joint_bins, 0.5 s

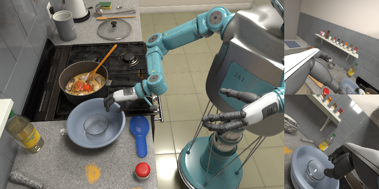R joints 40 46 -51 113 -9 -89 80, 542 -327 163, 41 -26 -87, 73 -48 49, 29, tips 15 25 124, 21 69 125, 4 69 125. L joints 75 36 -41 134 -131 84 -60, 436 39 476, 26 -86 -44, -96 -29 -2, 96, tips 15 12 123, 21 -106 124, 4 -106 125. Torso joints 436. Camera 802 185 941, -40 -49 -77, -77 64 -1

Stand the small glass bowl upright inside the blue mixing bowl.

129 129 129 141 123 117 125 77 128 128 128 128 128 128 128 128 128 128 128 128 128 128 128 128 255 128 128 128 128 128 128 128 128 128 128
